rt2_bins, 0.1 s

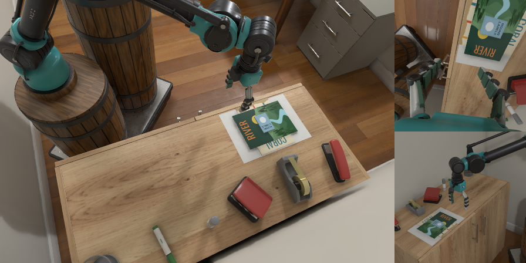R 99 704 121, 0 0 -100, 70 71 0, 93. Camera 604 706 782, -44 -10 -89, -37 92 9

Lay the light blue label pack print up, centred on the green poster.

1 128 128 128 128 128 128 52
